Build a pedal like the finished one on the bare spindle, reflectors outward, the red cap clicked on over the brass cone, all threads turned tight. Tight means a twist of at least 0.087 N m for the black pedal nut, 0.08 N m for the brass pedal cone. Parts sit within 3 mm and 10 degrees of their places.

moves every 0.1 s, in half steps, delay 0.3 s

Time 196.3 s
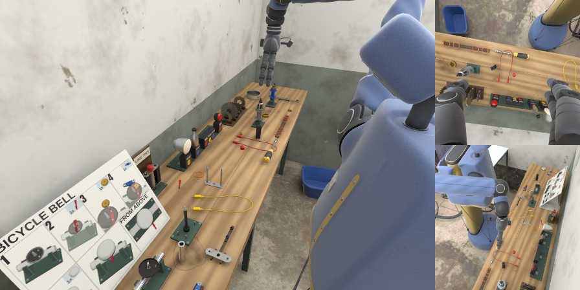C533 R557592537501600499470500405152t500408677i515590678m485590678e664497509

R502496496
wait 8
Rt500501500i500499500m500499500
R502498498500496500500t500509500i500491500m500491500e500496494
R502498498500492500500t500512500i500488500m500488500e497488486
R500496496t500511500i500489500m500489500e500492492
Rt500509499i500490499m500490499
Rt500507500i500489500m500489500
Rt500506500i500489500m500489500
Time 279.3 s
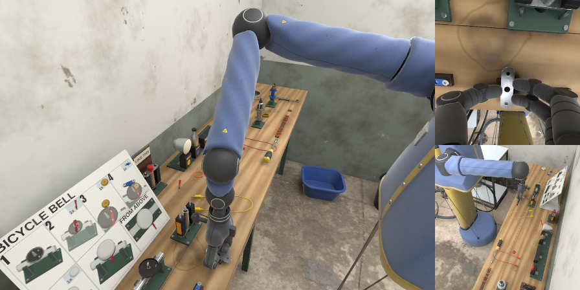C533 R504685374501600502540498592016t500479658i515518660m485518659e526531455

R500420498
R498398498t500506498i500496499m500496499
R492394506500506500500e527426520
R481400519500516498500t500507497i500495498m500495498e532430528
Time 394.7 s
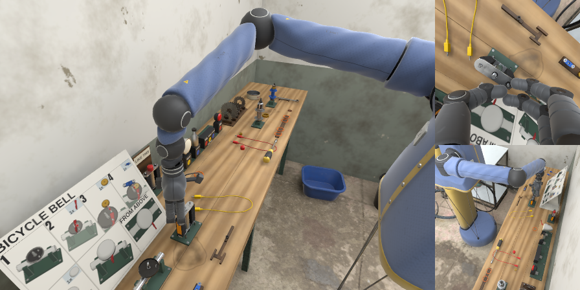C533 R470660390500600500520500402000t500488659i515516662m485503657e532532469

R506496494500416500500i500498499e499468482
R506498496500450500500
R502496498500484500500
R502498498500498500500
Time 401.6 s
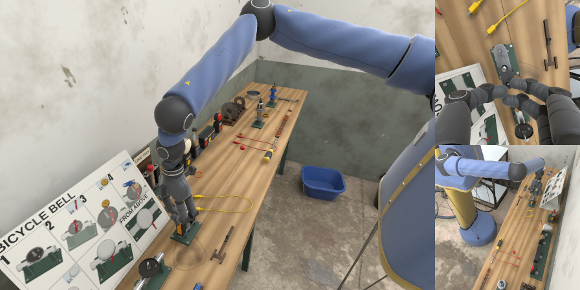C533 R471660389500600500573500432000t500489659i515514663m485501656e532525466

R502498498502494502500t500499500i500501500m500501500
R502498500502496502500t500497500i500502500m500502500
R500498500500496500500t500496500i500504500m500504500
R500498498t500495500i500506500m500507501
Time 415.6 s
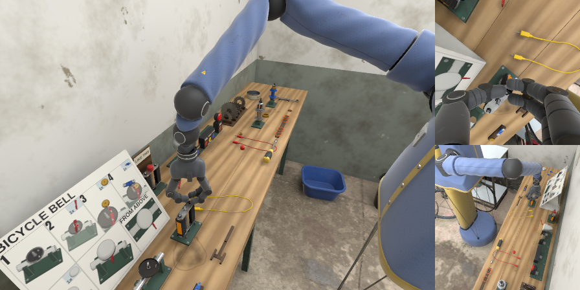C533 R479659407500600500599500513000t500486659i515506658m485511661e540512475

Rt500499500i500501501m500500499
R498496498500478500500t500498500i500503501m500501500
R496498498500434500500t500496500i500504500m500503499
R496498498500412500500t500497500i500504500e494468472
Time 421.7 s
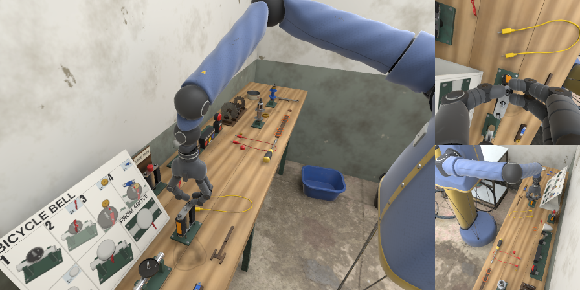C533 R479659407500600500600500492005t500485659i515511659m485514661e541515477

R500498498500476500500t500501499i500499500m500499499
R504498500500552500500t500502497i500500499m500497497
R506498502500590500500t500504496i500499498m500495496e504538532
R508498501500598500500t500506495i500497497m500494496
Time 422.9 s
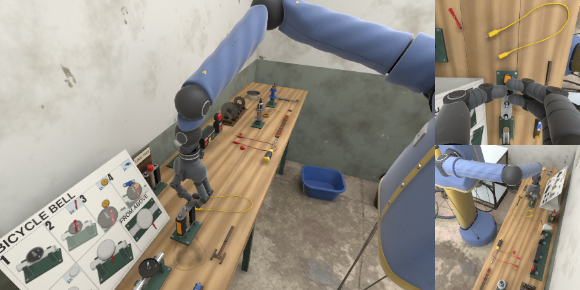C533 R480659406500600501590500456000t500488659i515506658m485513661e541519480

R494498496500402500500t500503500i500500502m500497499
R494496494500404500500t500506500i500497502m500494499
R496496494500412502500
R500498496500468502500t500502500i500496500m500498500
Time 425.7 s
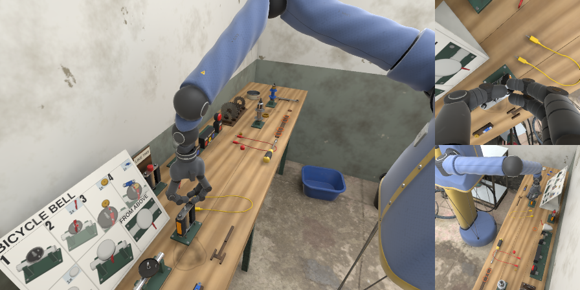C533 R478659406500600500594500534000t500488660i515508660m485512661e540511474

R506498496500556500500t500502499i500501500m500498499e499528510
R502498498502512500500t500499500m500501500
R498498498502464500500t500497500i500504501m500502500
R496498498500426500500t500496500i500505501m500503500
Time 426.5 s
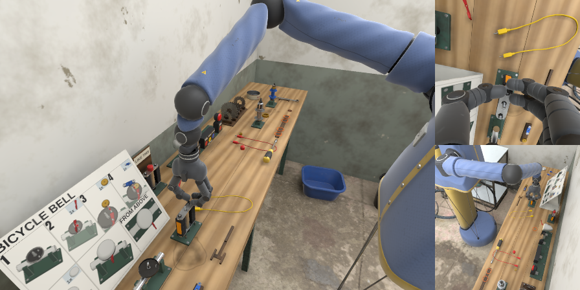C533 R480659407500600500599500483003t500486659i515508659m485514661e541517479

R498496496500438502500m500494500
R504496498500514500500t500500499i500501500m500498499
R508498501500576500500t500502497i500500499m500497497
R508500503500598500500t500505495i500498498m500495496e504542532
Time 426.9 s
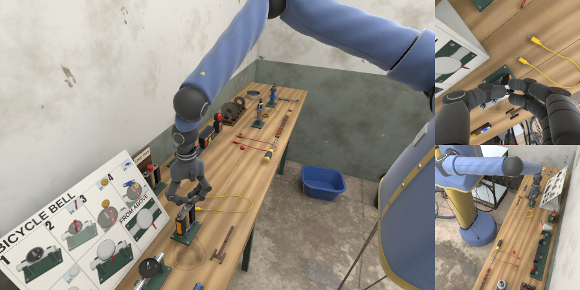C533 R478659406500600500584500554001t500488659i515509660m485513661e540509472

R508498500500598500500t500507496e501540524
R508498498500598500500t500507496i500497498e501540524
R508498496500594500500t500506497i500498499
R506498496500560500500t500502499i500500501m500497499
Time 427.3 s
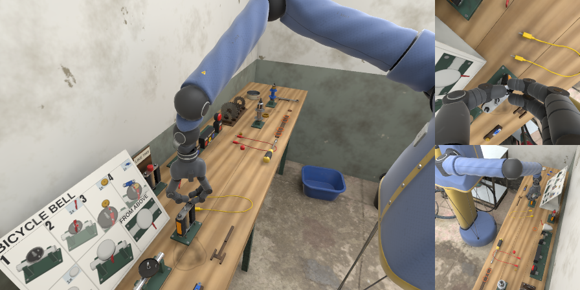C533 R479659407500600500596500528001t500487659i515509660m485512660e541513476

R502498498500518500500t500499500i500502501m500499500
R498498498502468500500t500497500i500504501m500501500
R496498498502428500500t500496500i500504500m500503500
R494496496500408500500t500497500i500505500m500502500e494468474
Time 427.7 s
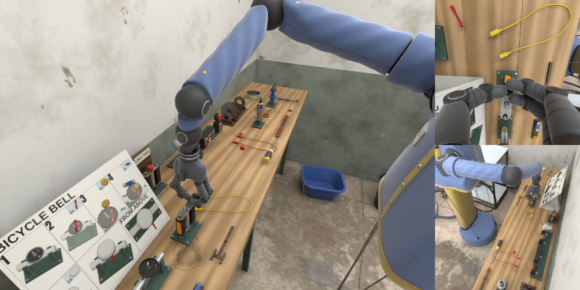C533 R480659407500600500591500459000t500488659i515506658m485513661e541520481

R494498496500402500500i500505501
R494498496500402500500t500506500i500497502m500494500
R496498496500406500500i500496501m500494499e494468468
R498496494500432500500
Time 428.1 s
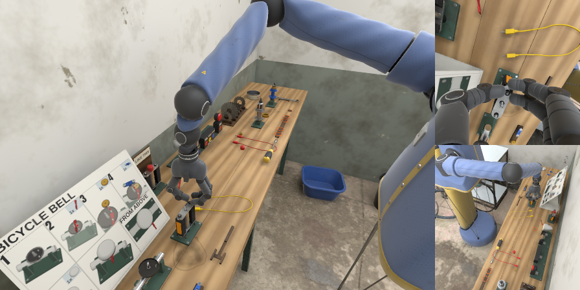C533 R479659407500600500600500500005t500484659i515510659m485515661e541515477

R504496496500508500500t500501498i500500499m500498498
R506498500500572500500t500503497i500500499m500496497
R508498503500596500500t500505495i500498498m500494496e504540532
R508498501500598500500t500506496i500497498e504538528
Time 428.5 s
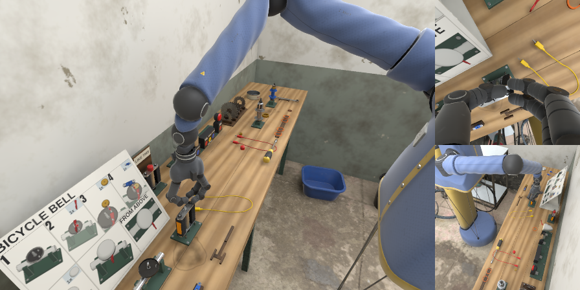C533 R478659406500600500579500561000t500488660i515508660m485512662e540508471

R508498498500596500500t500507496i500497498e504540528
R508498496500594500500i500498499m500493497e501540522
R506498496502566500500e499530512
R504498496502528500500
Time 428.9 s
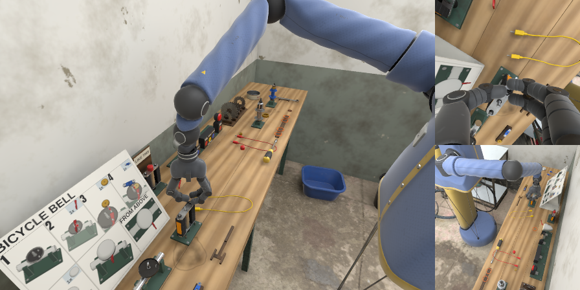C533 R479659407500600500600500501000t500487659i515507658m485512661e541515477

hold
hold
R500498498500496500500t500504497m500495497
R500498498500490500500t500501499m500499499
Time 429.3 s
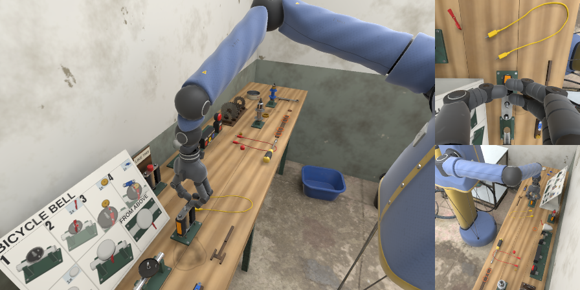C533 R480659406500600501589500454000t500488659i515505657m485513661e541520480

R498498498500458500500t500499500i500501500m500501500
R496498498500422500500t500497500i500503500m500503500e495476480
R494498496500406500500t500496500i500504500m500504500
R494498496500402500500i500506501m500502500e494466472
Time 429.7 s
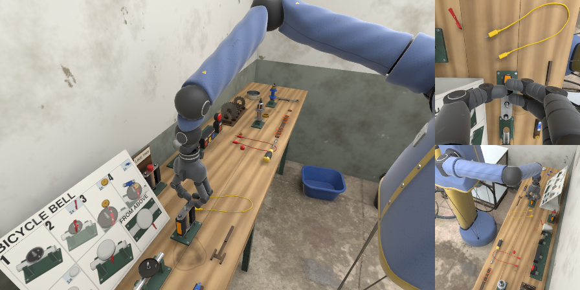C533 R480659407500600500590500456000t500488659i515505657m485513661e541520480

R496498496500404502500t500506500i500499503m500494499
R498496494500408500500t500506500m500494499
R498496496500446500500m500494499
R502498500500524500500t500501499i500501500m500499499e500510506
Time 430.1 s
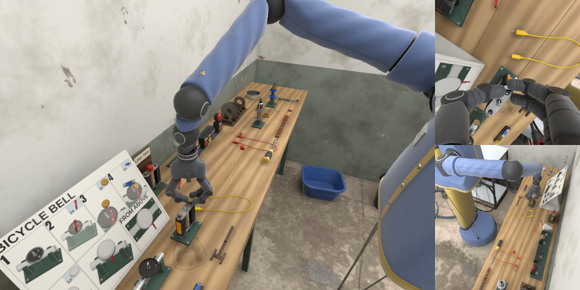C533 R479659407500600500597500523005t500484659i515509658m485516661e540513475

R506498502500580500500t500503497i500500499m500497498
R508498501500596500500t500505496i500498498m500495497
R508500500500598500500t500507495i500496497m500494496e502542528
R508498498500598500500e501540524
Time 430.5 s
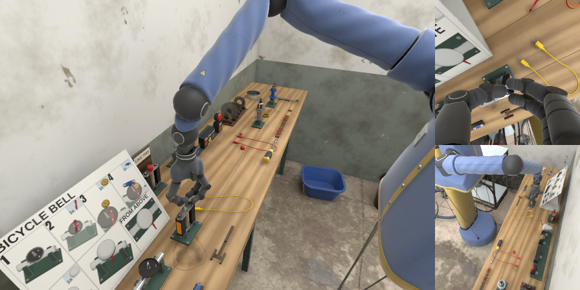C533 R478659406500600500586500551000t500488660i515507660m485512661e540509472

R508498496502592500500t500506497i500498499m500494497e501538520
R506498496500556500500t500502499i500501501m500497499
R502498496500512500500t500499500i500503501m500500501
R498498498500464500500t500497500i500504501m500502500
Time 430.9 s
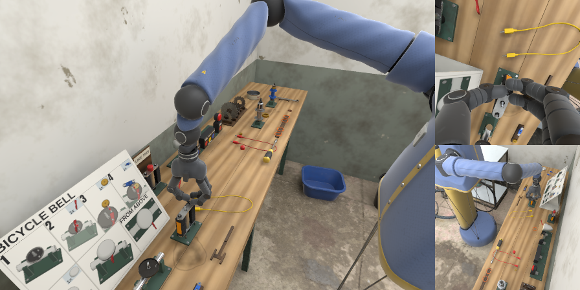C533 R479659407500600500599500488000t500488659i515505658m485513661e541518479

R496498498502424500500t500496500i500505501m500504500
R494498496502408500500i500506501m500502500e492466472
R496498496500404500500i500506501m500500499
R494496496500404500500t500506499i500497501m500494499e494466470
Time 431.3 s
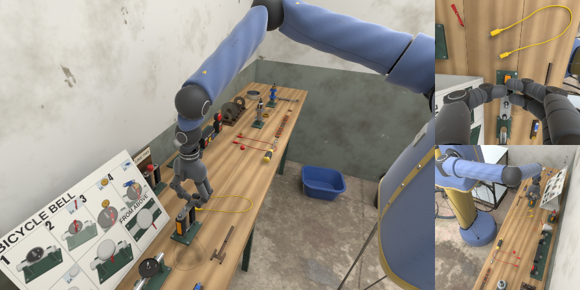C533 R480659407500600500592500461000t500488659i515506658m485513661e541519480

R496498496500406500500i500496501m500494499
R498496494500438500500
R504498498500514500500t500501499i500500499m500499499
R506498502500574500500t500503497i500500498m500497497e504532528
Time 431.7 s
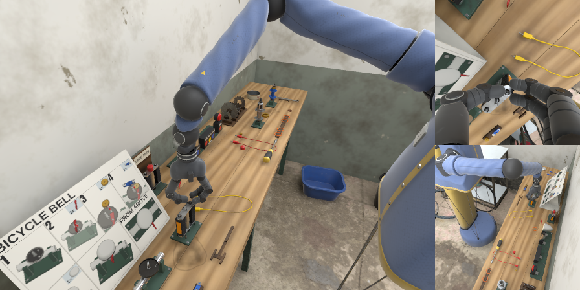C533 R478659407500600500593500538006t500485659i515512660m485514661e540511474

R508498501500596500500t500505496i500498498m500495497
R508498500500600500500t500506496i500497498m500495497e504540528
R508498498500598500500m500494497e504540526
R508498496500592500500m500495498e501538520
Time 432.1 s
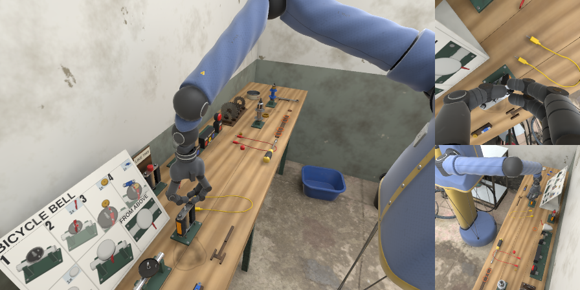C533 R478659406500600500589500545000t500487660i515508660m485512661e540511474

R506498496500560500500t500502499i500500501m500498499e499530512
R502498496502518500500t500499500i500502501m500501500
R498498498500468500500t500498500i500504501m500502500
R496498498500428500500t500496500i500504500m500503500
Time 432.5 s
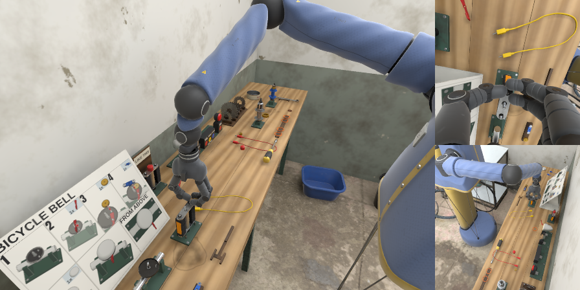C533 R480659407500600500593500464000t500488659i515506658m485513660e541519480

R494498498500408500500t500497500i500505500m500501500e494466474
R496498496500402500500i500505501
R496496494500404502500t500506500i500497502m500495500
R496498494500406502500i500497502m500495500e494468470
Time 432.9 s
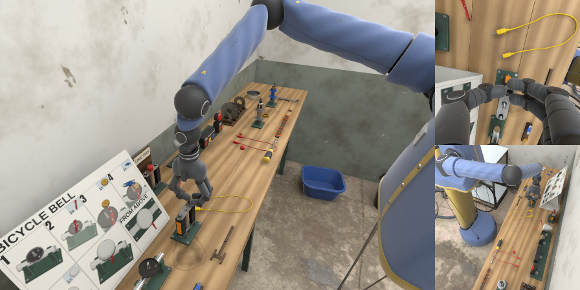C533 R480659407500600500598500481003t500486659i515509659m485514660e541518479

R496498496500432500500i500496501m500495500
R502498498500506500500t500501499i500500499m500499499
R506498502500572500500t500503497i500499498m500496497
R508498501500596500500t500505496i500497498m500494496e504542532
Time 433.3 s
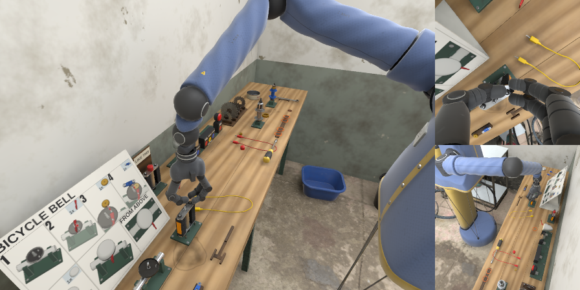C533 R478659406500600500590500544003t500487659i515511660m485513661e540509472

R508498500500600500500t500507495i500496498e504540528
R508498498500598500500e501540522
R508498496502594500500m500493496
R506498496500564500500
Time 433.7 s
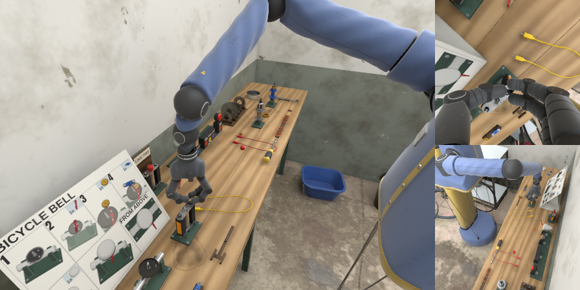C533 R479659407500600500598500520000t500487660i515508659m485512661e541514476

R502498498500526500500i500499500
hold
hold
R502498496500498500500t500504498m500495498
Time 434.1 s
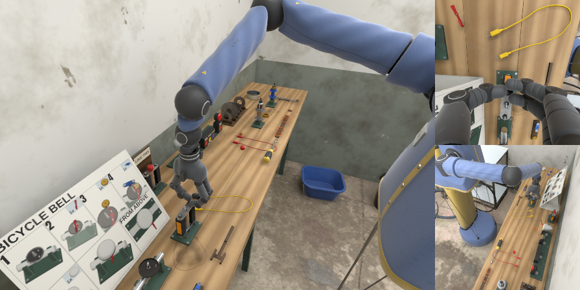C533 R480659406500600500590500457000t500488659i515505658m485513661e541521481

R500498498500490500500t500501500m500499500
R498498498500456500500t500499500i500502500m500501500
R496498498500422500500t500497500i500503500m500503500e495472478
R494498496500408500500t500496500i500505500m500504500
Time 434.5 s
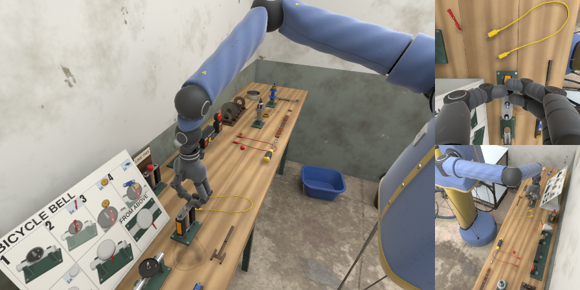C533 R480659407500600500589500454000t500488659i515504658m485513661e541521481

R494496494500402500500i500506501m500502500
R496496496500404502500t500506499i500500502m500494499
R496498496500408502500i500498502m500494499e496466472
R498498496500446500500m500494499
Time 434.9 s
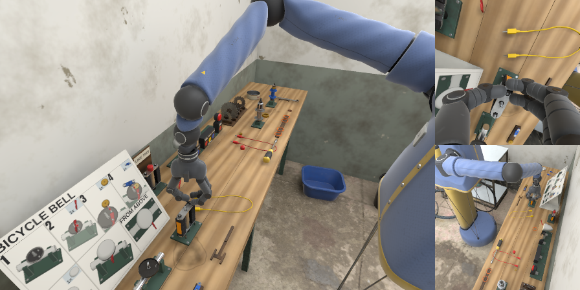C533 R479659407500600500600500503003t500486659i515507658m485515661e541515477

R504498498500522500500t500501499i500501500m500498499
R508498501500578500500t500503497i500500499m500496497
R508498501500596500500t500505496i500498498m500494496
R508498500500600500500t500507495i500497498e501540524
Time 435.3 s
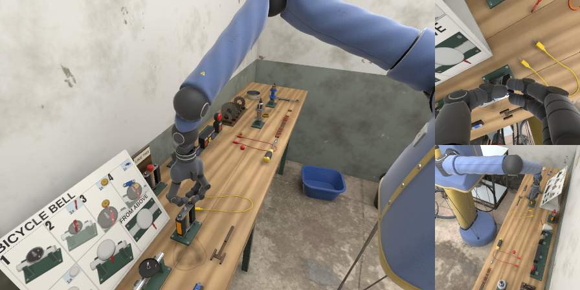C533 R478659406500600500580500560000t500488660i515507660m485513661e540508471

R508498498500598500500e501536520
R508498496502592500500t500506496m500495497e501536520
R506498496500556498500t500502499i500500501m500498499
R502498496500512500500t500499500i500502501m500501500
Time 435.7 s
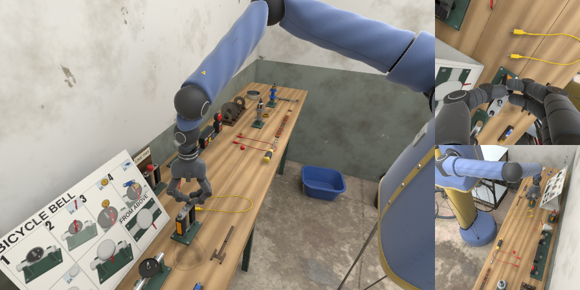C533 R479659407500600500600500498000t500488659i515506658m485513661e541516478

R498498498500464500500t500497500i500504501m500502500
R496498498500424500500t500496500i500505500m500503500
R494496496500408500500i500505500m500502500e494466474
R494498496502402500500i500505501m500500499
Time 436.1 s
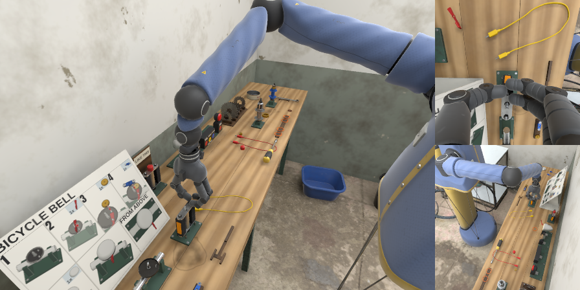C533 R480659407500600500590500456000t500488659i515505658m485513661e541521481

R494498494500402502500t500506499i500497501m500494499
R496498494500406502500i500497501e496468472
R498496496500440500500i500496501m500495500
R502496498500516500500t500501499i500501500m500499499
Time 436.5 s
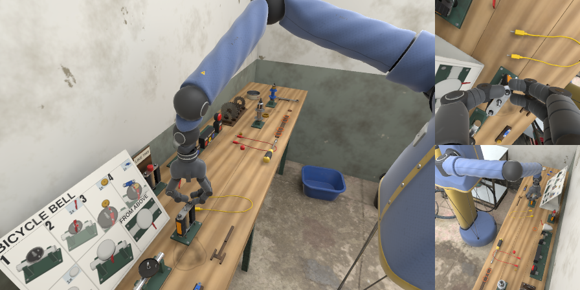C533 R479659407500600500598500521006t500484659i515511659m485515661e540514475

R506498502500576500500t500502497i500500499m500497497
R508498501500596500500t500505496i500498498m500495496e504540532
R508498500500600500500t500506496i500497498e502540526
R510498497500598500500m500494497e504540528
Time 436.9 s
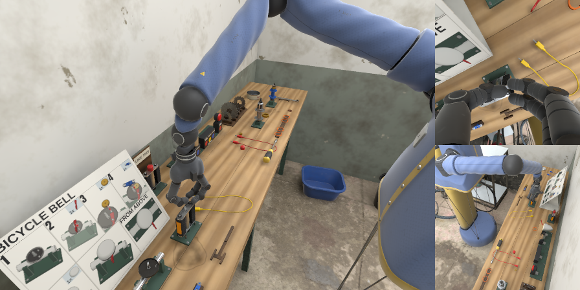C533 R478659406500600500585500553000t500488660i515508660m485513661e540510472

R508498496500592500500t500505497i500498499m500495497e501538520
R506498496500560500500t500502499i500500501m500498499
R502498496500518500500t500499500i500502501m500501500
R498498498500468500500t500498500i500504501m500502500
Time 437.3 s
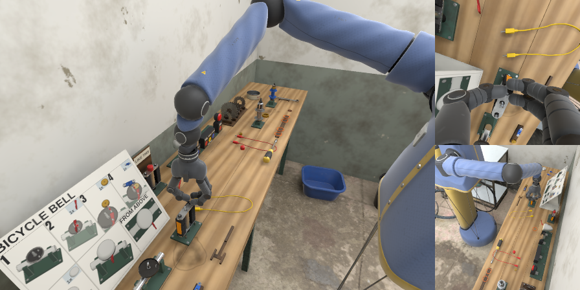C533 R480659407500600500598500481000t500488659i515507658m485513660e541518479

R496498498502428500500t500497500i500504500m500503500
R494498496502408500500t500497500i500505500m500501500e495468476
R494498496500404500500i500504501
R496496496500402500500t500506500i500497502m500495500e494466470
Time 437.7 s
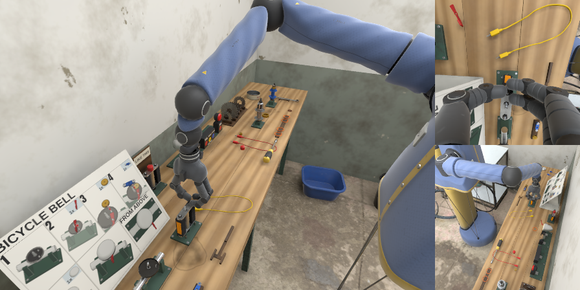C533 R480659407500600500594500466001t500487659i515508659m485513660e541520480

R496496496500406500500t500506500i500497501m500495500
R498498494500434500500i500496501m500495500
R502498498500506500500t500501498i500500499m500499499
R506498502500572500500t500503497i500499499m500497498e504530526
